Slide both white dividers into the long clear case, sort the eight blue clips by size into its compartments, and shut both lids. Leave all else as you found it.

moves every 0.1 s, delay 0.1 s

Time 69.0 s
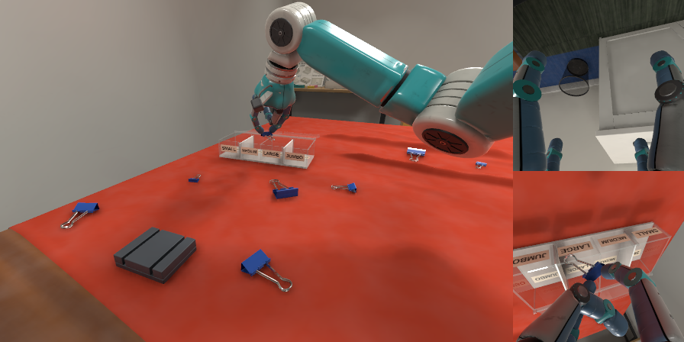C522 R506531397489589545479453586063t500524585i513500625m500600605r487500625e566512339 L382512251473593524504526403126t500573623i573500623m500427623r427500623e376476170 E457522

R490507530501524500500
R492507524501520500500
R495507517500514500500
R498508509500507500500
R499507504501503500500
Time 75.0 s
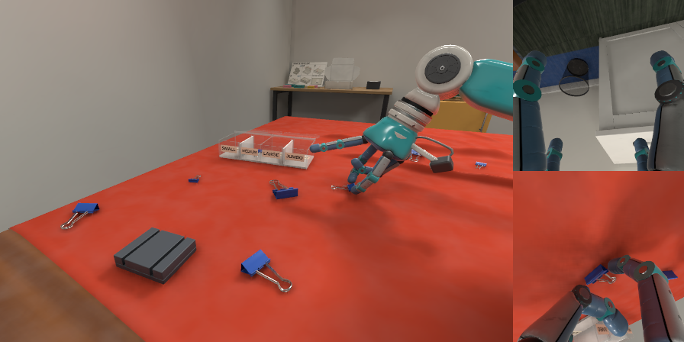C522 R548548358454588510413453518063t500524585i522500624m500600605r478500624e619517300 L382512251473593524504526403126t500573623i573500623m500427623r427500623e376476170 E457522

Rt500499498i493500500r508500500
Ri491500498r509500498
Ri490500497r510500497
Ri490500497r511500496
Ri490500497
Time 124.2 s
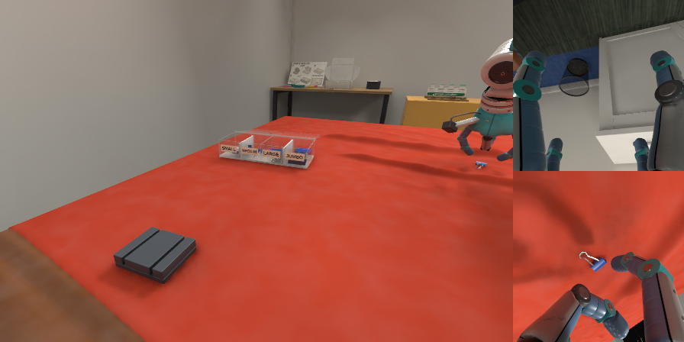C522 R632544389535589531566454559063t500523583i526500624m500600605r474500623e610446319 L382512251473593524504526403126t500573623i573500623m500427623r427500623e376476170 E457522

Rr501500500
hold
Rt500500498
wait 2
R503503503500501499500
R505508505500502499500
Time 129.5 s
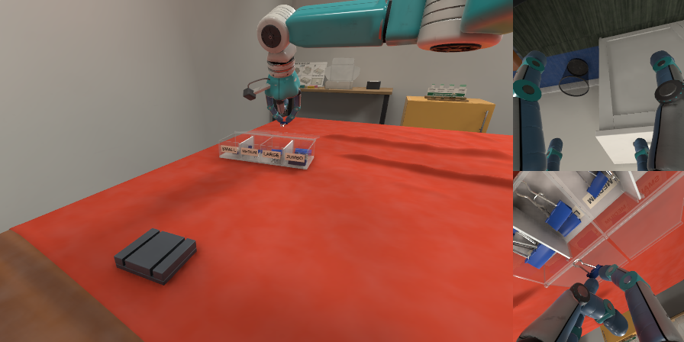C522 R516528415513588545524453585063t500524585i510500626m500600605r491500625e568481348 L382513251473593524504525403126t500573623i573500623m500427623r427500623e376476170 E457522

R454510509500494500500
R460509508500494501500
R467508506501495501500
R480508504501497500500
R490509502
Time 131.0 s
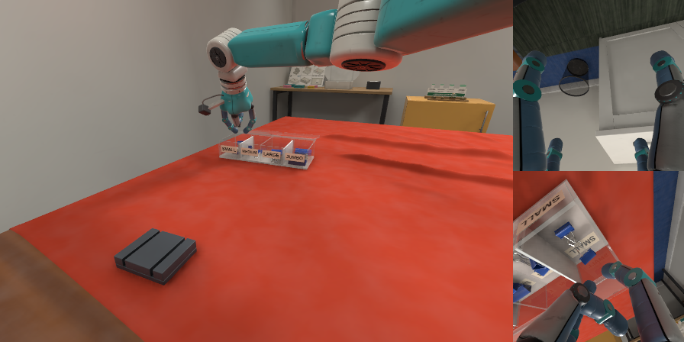C522 R490537420507588546513453587063t500524585i515500625m500600605r486500625e539487346 L382513251473593524504526403126t500573623i573500623m500427623r427500623e376476170 E457522

Ri506500499r494500499
Ri506500499r494500499
Ri506500499r494500499
Ri506500499r493500499
Ri507500499r492500500
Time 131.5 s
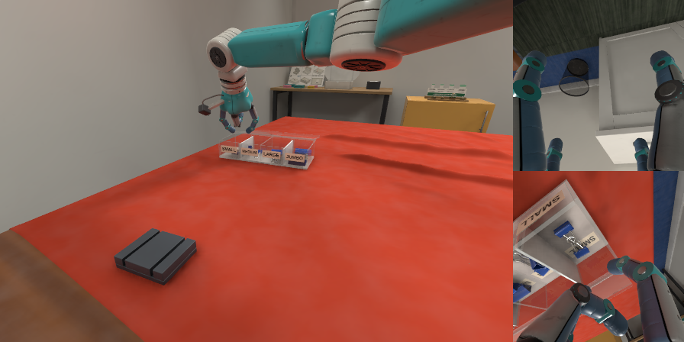C522 R490537420507588546513453587063t500523585i523500624m500600605r479500623e539487346 L382513251473593524504526403126t500573623i573500623m500427623r427500623e376476170 E457522

Ri507500499r492500500
hold
hold
Rt500500499
hold
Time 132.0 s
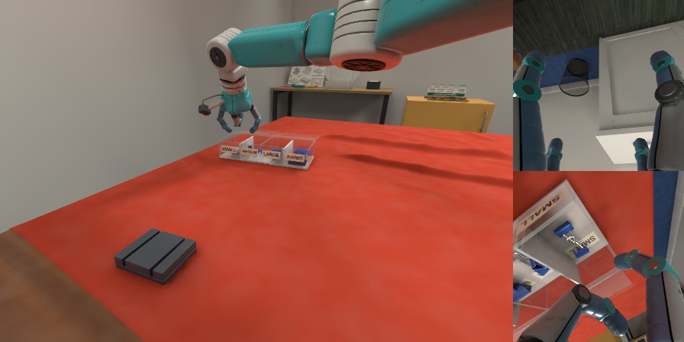C522 R490537420507588546513453587063t500524585i531500623m500600605r469500623e539487346 L382513251473593524504526403126t500573623i573500623m500427623r427500623e376476170 E457522

hold
Rt500500501
Rt500500501
hold
Rt500500498
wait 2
R501491499500499501500
R504483499501498502500
R511477499501496505500t500500501e529490506
R520477499502493508500
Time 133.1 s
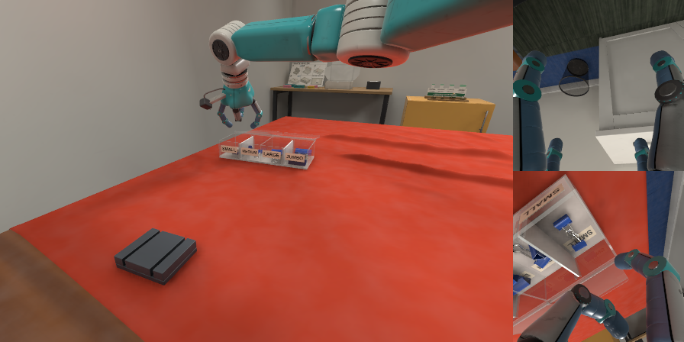C522 R491533420504588547512453587063t500524583i531500623m500600605r469500623e542485347 L382513251473593524504526403126t500573623i573500623m500427623r427500623e376476170 E457522

R532483499503489512500t500500502
R542490498504486515500
R549496498504485516500
R551498498504485516500t500500498
R552499498504485516500
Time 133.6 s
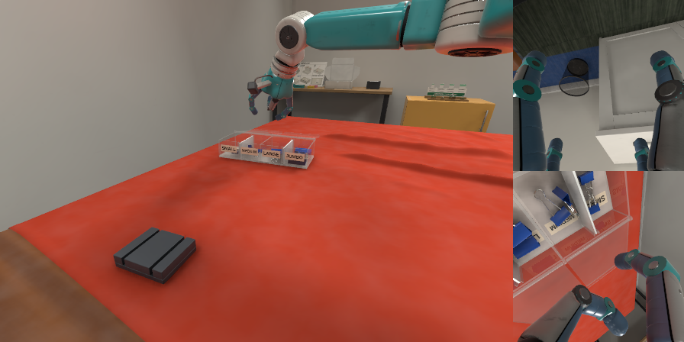C522 R510526420471582550505449586063t500524585i531500623m500600605r469500623e576482346 L382512251473593524504526403126t500573623i573500623m500427623r427500623e376476170 E457522

R552499499504485516500
R549500500505486516500
R545502500505487515500
R541509500505486515500t500500501
R538518501505485516500
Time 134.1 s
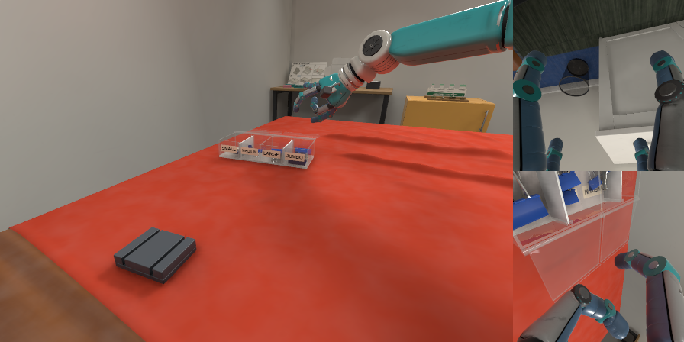C522 R536527420437564544498442581063t500524583i531500623m500600605r469500623e603480334 L382512251473593524504526403126t500573623i573500623m500427623r427500623e376476170 E457522

R530526501504486515500t500500502
R517531500504488513500
R506527499504492508500
R501520499502496504500t500500498
R500510499t500499498
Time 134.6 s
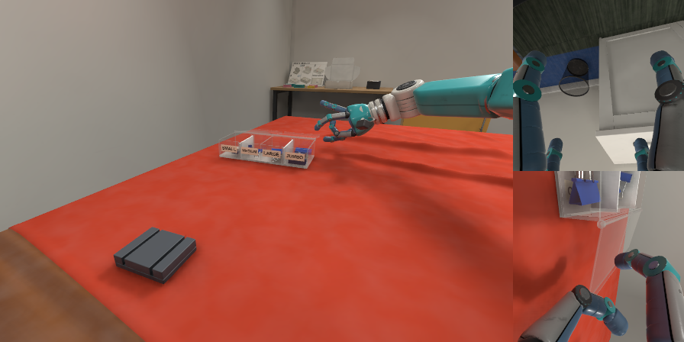C522 R547541419417544533496435576063t500524585i531500623m500600605r469500623e599503330 L382512251473593524504525403126t500573623i573500623m500427623r427500623e376476170 E457522

R500503499500499500500
hold
hold
R494499503
R488499505500501500500t500501501
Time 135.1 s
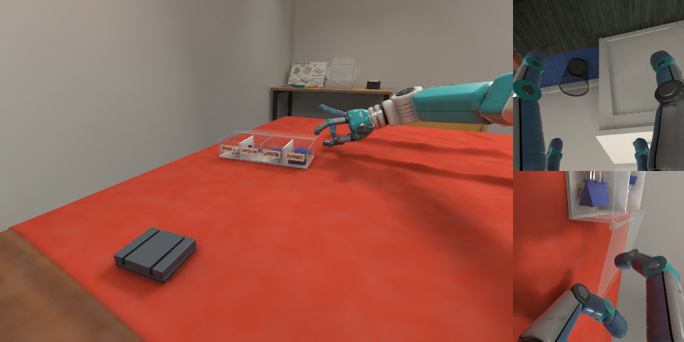C522 R547543419416544532495435576064t500523583i531500623m500600605r469500623e597505331 L382512251473593524504526403126t500573623i573500623m500427623r427500623e376476170 E457522

R485499506
R486497505502500499500t500501501
R493493503507497497500t500500501
R499488500512494496500t500499499
R502484499516491494500
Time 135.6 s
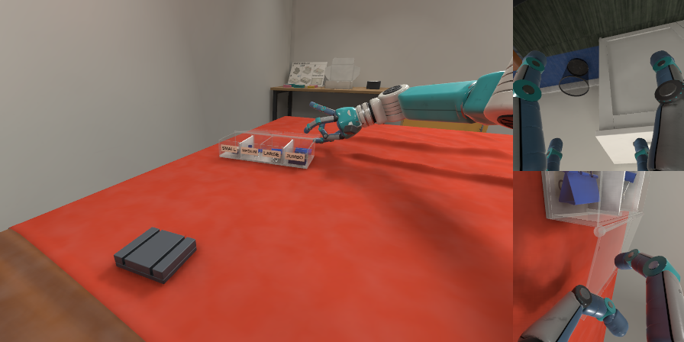C522 R540541422417544533492430571063t500524585i531500623m500600605r469500623e593505333 L382512251473593524504526403126t500573623i573500623m500427623r427500623e376476170 E457522

R502481497520489492500e510491498
R501479495522489491500
R501479492521489492500
R499478489518490493500t500501500
R497477486516491494500t500501501
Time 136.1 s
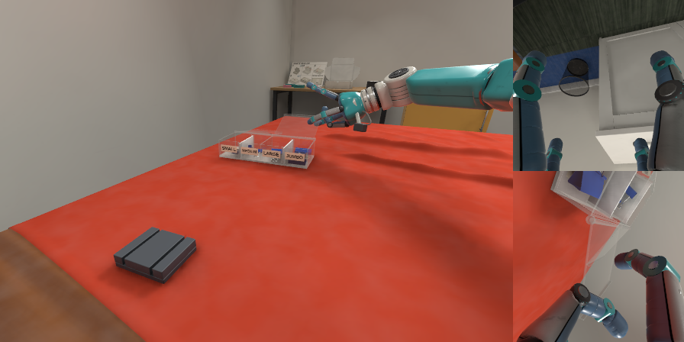C522 R541531420416544533469413537064t500523583i531500623m500600605r469500623e598501332 L382512251473593524504525403126t500573623i573500623m500427623r427500623e376476170 E457522

R494476481514493495500
R491478475513493495500t500500501
R488485471512493495500
R486494470510494496500t500500499e519493485
R487506471509495497500t500500498e515499486
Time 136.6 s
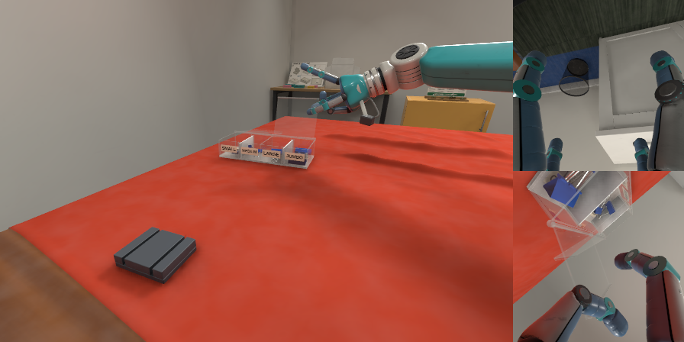C522 R536521407417544533456411509063t500523585i531500623m500600605r469500623e610496325 L382512251473593524504525403126t500573623i573500623m500427623r427500623e376476170 E457522

R488515474509495497500
R490519479510494495500
R491520484512493493500t500500501
R491517489513491490500
R492513491514490488500
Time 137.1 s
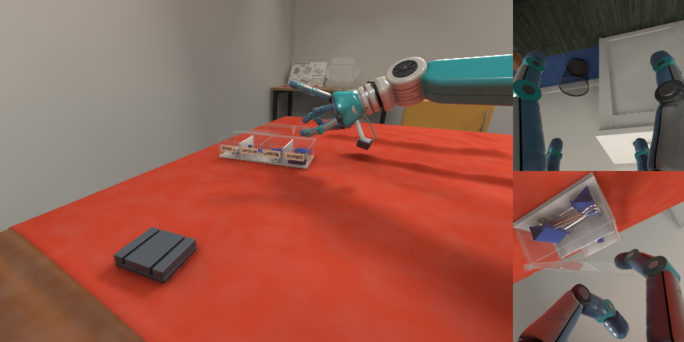C522 R530531396418546533447416486063t500523583i531500623m500600605r469500623e615499319 L382512251473593524504526403126t500573623i573500623m500427623r427500623e376476170 E457522

R493509491514490487500t500500501
R493509491512490488500t500500501e499490505
R494508493510491490500
R496507495509493491500t500500499
R497506496508493492500
